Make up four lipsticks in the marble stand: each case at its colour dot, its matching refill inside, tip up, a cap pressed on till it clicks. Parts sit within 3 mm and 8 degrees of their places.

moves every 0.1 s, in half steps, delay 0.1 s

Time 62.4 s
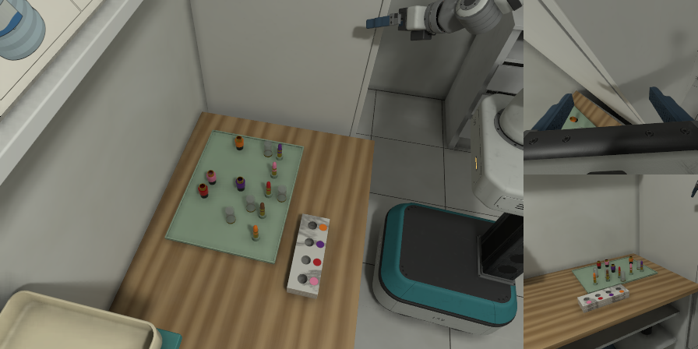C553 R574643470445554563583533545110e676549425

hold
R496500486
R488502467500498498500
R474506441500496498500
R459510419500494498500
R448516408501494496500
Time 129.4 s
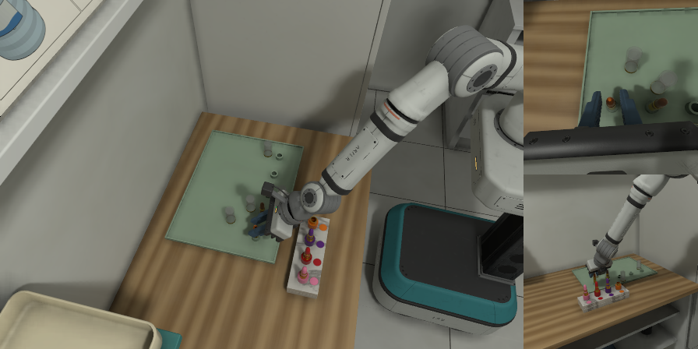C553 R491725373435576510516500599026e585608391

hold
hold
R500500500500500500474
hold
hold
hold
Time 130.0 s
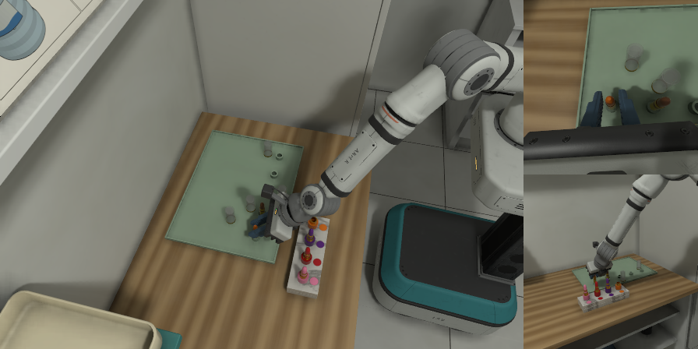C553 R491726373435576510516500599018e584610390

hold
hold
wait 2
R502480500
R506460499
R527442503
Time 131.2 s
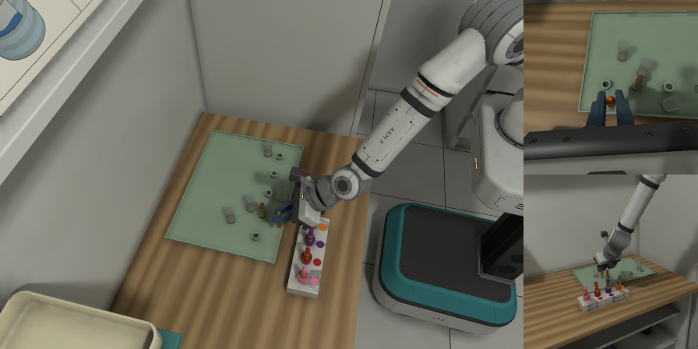C553 R508712375435575508512500599013e594592392

R602484509500494498500
R600484509502494498500
R588486511
R574488508500496500500
R551492505500496500500
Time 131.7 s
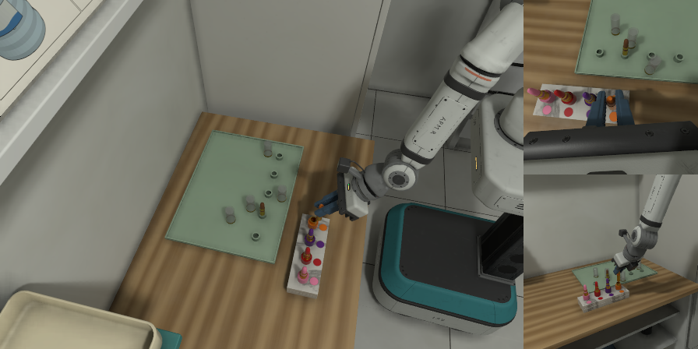C553 R533708377435575505508500600013e606579393

R535494504
R518498502
hold
hold
hold
R490500501
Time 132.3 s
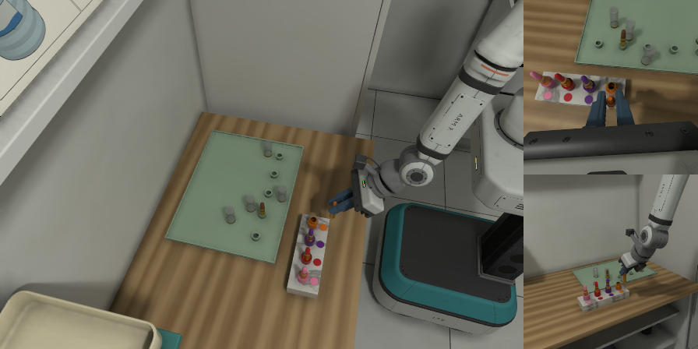C553 R539707377435576504506500600013e610576393

R480500501
R470502502
R466502502
R464504503
R466506502
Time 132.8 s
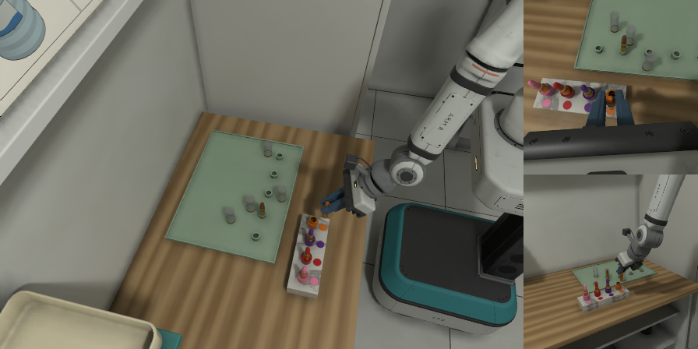C553 R534707378435576504506500600013e607578394

R476506501
R486508500
R494512501
R498518500
R500520500
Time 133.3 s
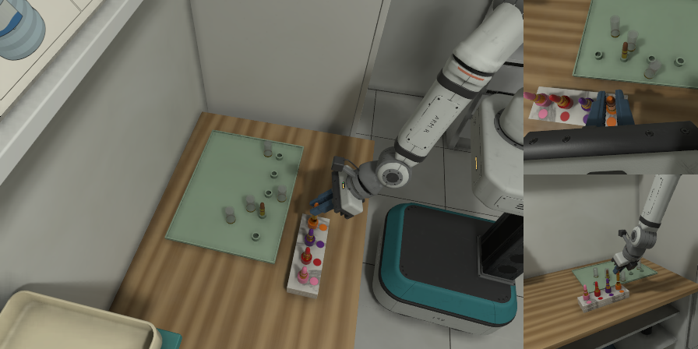C553 R528710378435576504506500600013e604581394

R500522500
R500514500
hold
hold
hold
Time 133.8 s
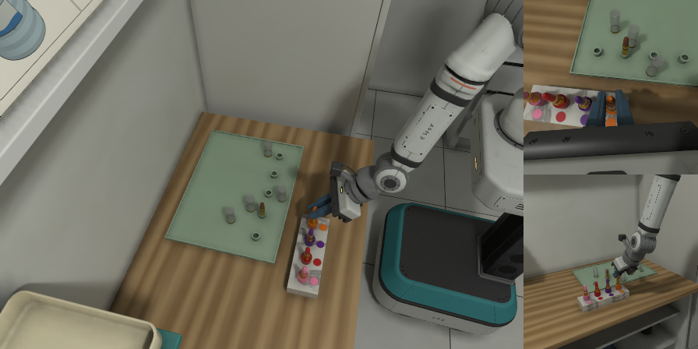C553 R528714378435576504506500600013e601584393

hold
R500512500
R500524500
R500528500
R500522500
R500514500
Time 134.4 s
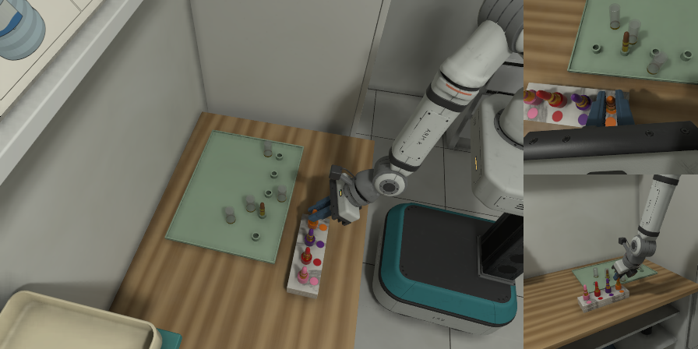C553 R528717378435576504506500600013e599586392

R500510500
hold
hold
R500506500500500498510
R500506500500500498509
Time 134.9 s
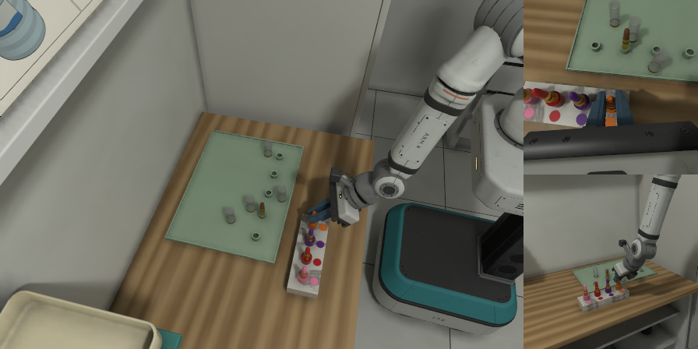C553 R528719378434575504506500600013e598588391

hold
hold
hold
hold
R500478500
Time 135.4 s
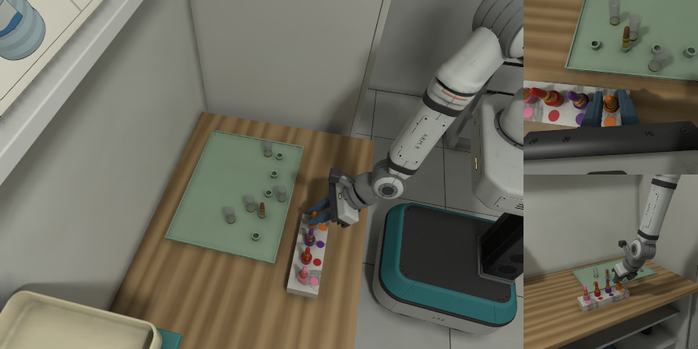C553 R528720378435576504506500600022e598588391

R497454504500500500516
R485436526500502500500
R471442552500506500500
R457480572500510498500
R450522583500512498500
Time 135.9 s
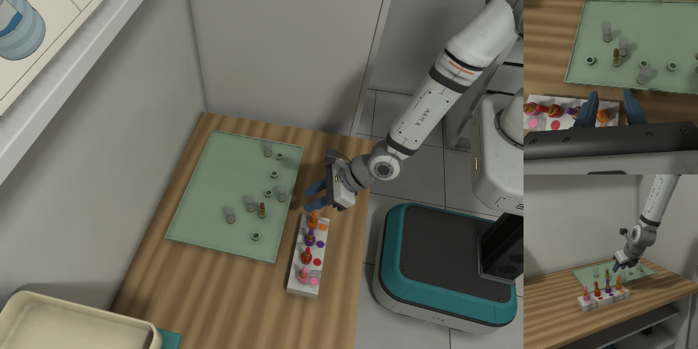C553 R524708385435576506509500600038e602581397

R450542579500512498500
R458540568500510498500
R470530550500506498500
R480520535500504500500
R490510517
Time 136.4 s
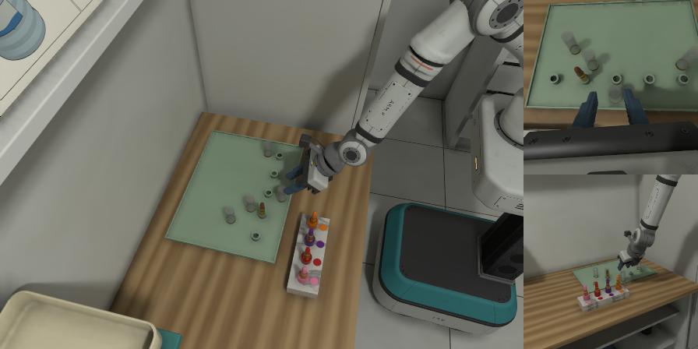C553 R514717402438577510517500599038e593588406

R497502504
hold
hold
R494514501
R486528500
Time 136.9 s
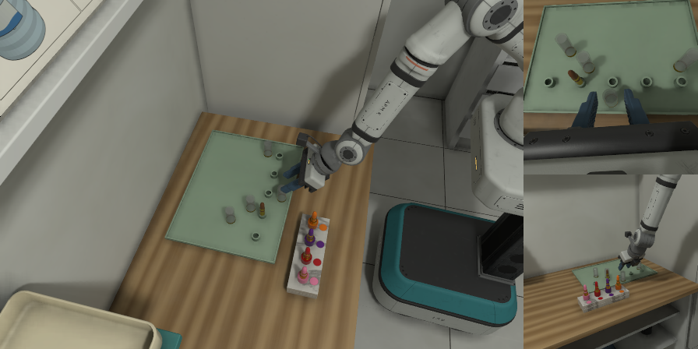C553 R513718404437577511517500598038e592589407

R484542500
R486544500
R492538499
R496528499
R500514500
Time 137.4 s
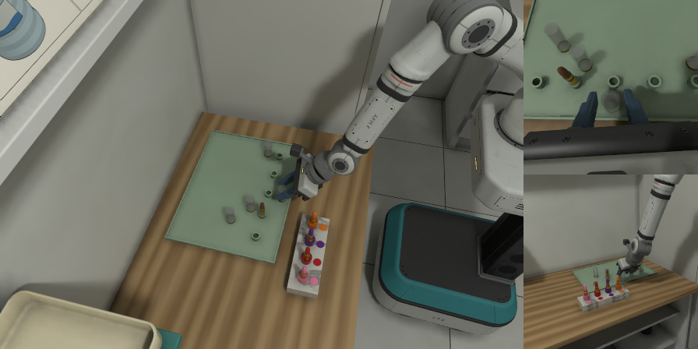C553 R509728404437577511517500598038e586597406

hold
hold
R500500500500500500462
hold
hold
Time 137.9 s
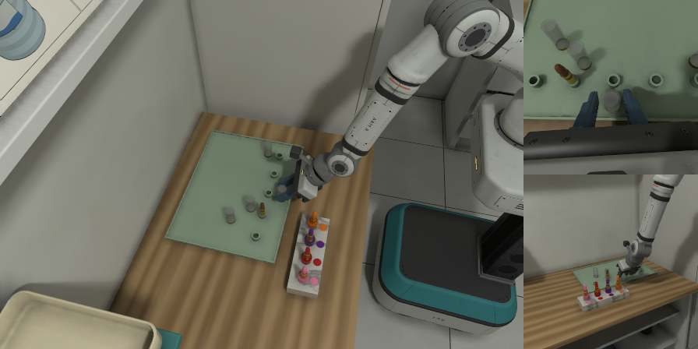C553 R509729404437577511517500598031e585599406

hold
hold
hold
R502476500
R501450496
R506422481
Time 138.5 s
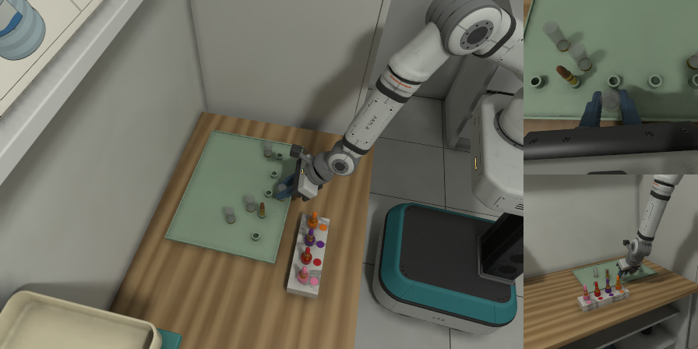C553 R509726404437577511517500598025e586598406

R513414460
R519424431500498500500
R526446406500494500500
R528466391500492500500
R528474387500494500500
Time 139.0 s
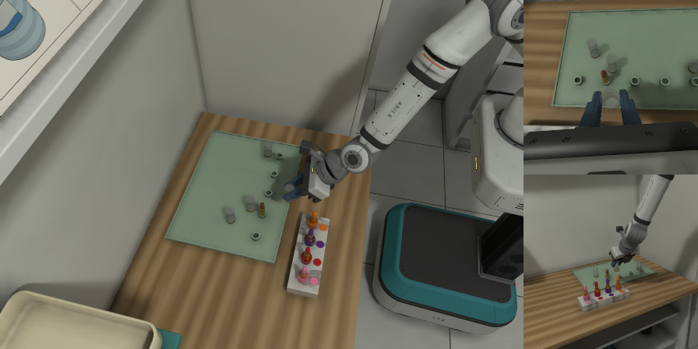C553 R514709388437577509515500599025e597585401

R528478387500494498500
R528478387500494498500
R528478387500492500500
R530480389
R527484398500494500500
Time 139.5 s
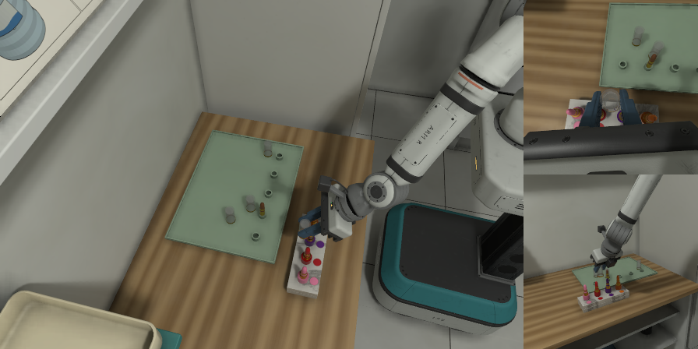C553 R521703358437577506509500600025e605583387

R523490414498494500500
R514502440
R507512465500498500500
R502514486
hold
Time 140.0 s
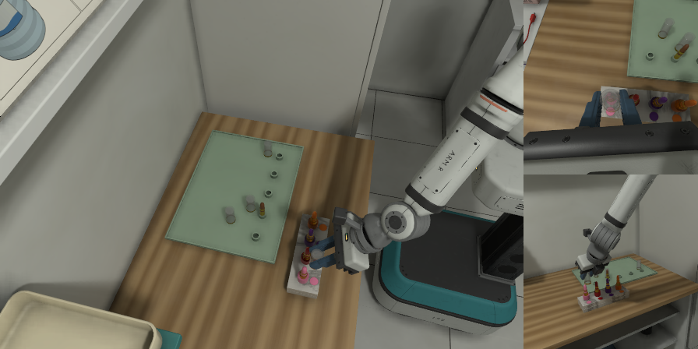C553 R525703342436577504506500600025e609585377

hold
hold
R494500499
R486502500
R480504501
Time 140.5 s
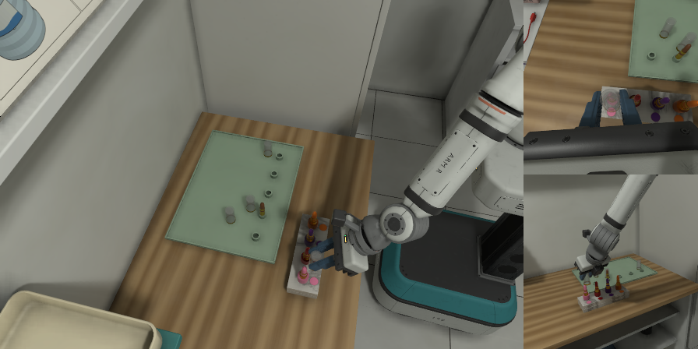C553 R524703341436577504506500600025e609586377

R478508503
R480508503
R486512502
R494522501
R498534498
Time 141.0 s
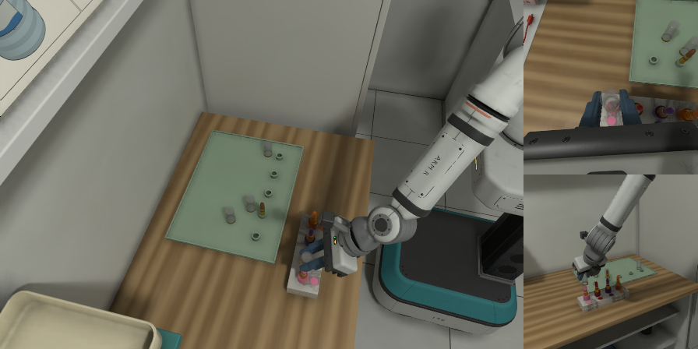C553 R519706342437577504506500600025e606589377

R500538498
R500536500
R502528500
R500522500
R500516500
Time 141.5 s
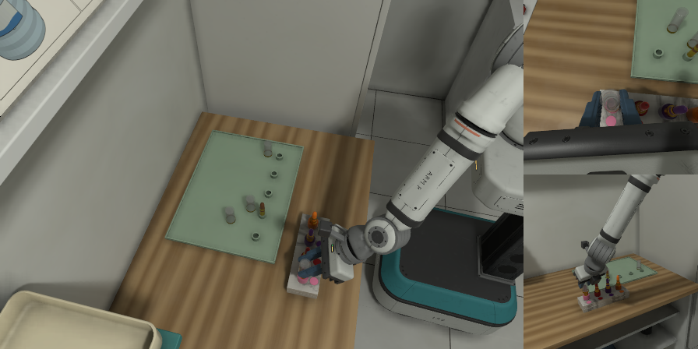C553 R519715342436577504506500600025e603595375

R500512500
R500506500
hold
hold
R502508500
R502514500
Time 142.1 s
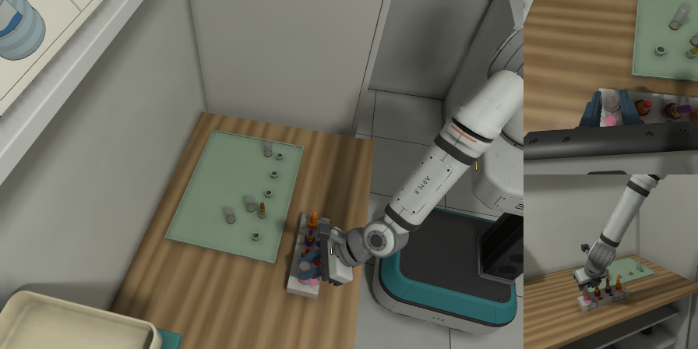C553 R519717342436577504506500600025e602597374

R500518500
R500524500
R500528500
R500530500
hold
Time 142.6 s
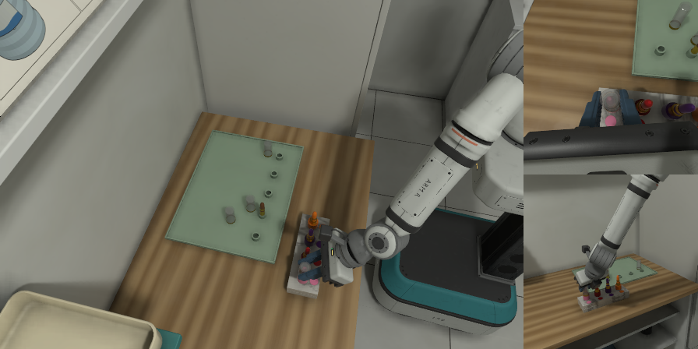C553 R520718342435576504506500600025e601598373

hold
hold
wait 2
R498518500
R498506500
R498496500
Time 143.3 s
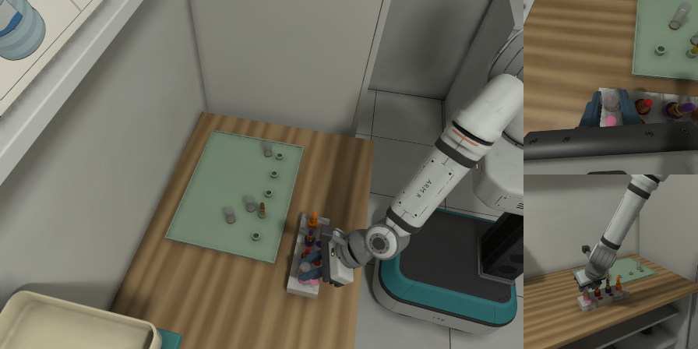C553 R520718342435576504506500600025e601598373

R500490502
R500488502
hold
hold
hold
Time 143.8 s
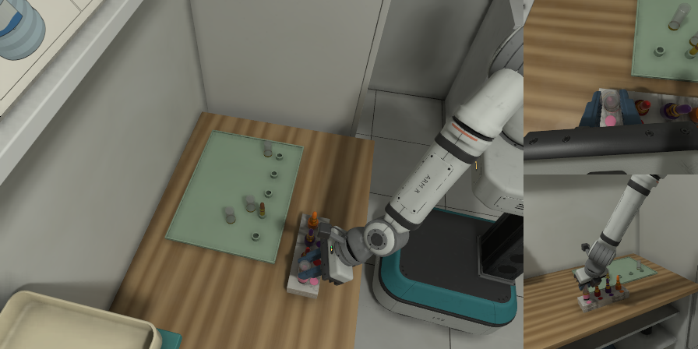C553 R519716342437577504506500600025e602596374

R500506500
R500512500500500500510
R500510500500500500508
hold
hold
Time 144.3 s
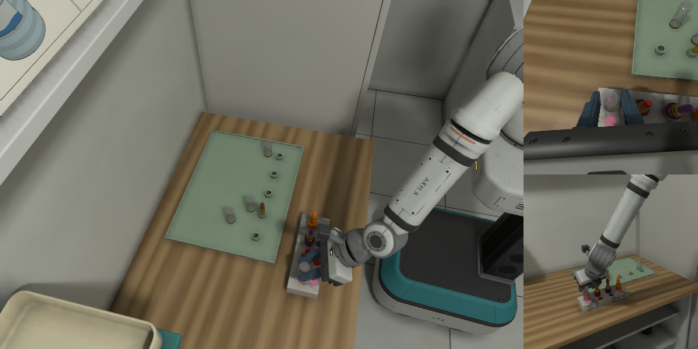C553 R519718342437577504506500600033e601597374

hold
hold
R502480500
R500456500
R500428502
R497414508500500500505
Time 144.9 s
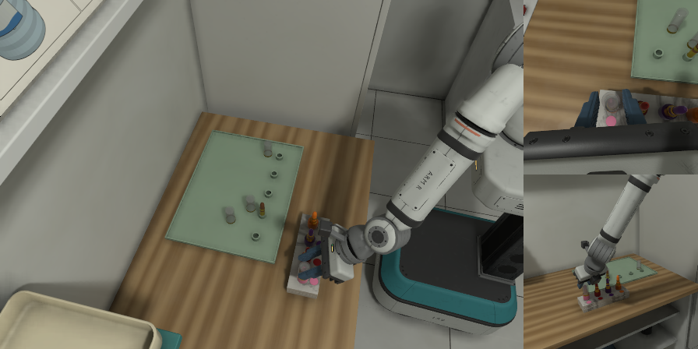C553 R519712342436577504506500600033e603595375

R486420528500506500500
R473442552500512500500
R459482572500520500500
R452514583500526502500
R451536587500528502500
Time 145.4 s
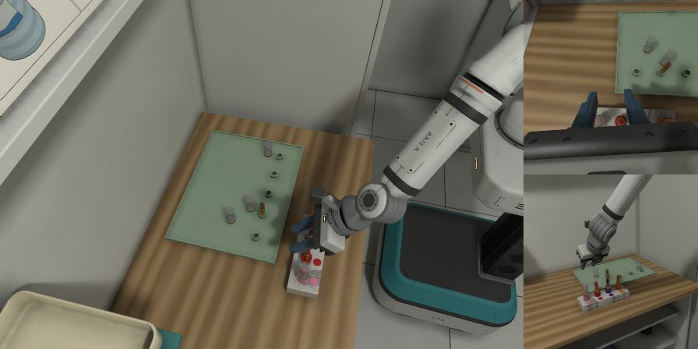C553 R513699353437577510516500599038e605585383

R451542589500526502500
R451542589500524502500
R451542591500524502500
R451540589502524500500
R453540587502524500500
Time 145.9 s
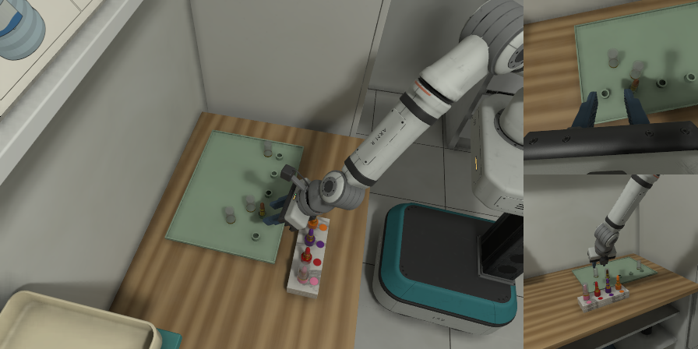C553 R500709377440576524538500592038e594594389

R458536576500522502500
R466530565500518502500
R476520548500514502500
R484514532500510500500
R492506515
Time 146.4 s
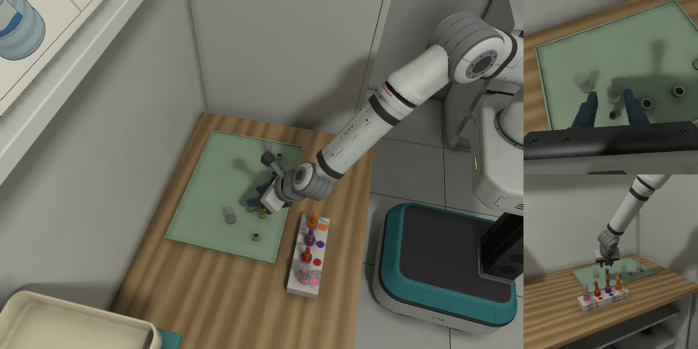C553 R491717393445576534553500585038e585604395

hold
R500498500
hold
R498502500
R494512503
R489526506
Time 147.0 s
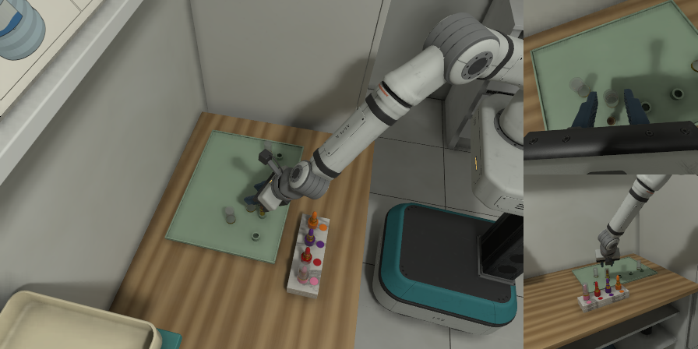C553 R491718395445576535554500584038e584606396

R485538508
R487546508
R493540505
R498530502
hold
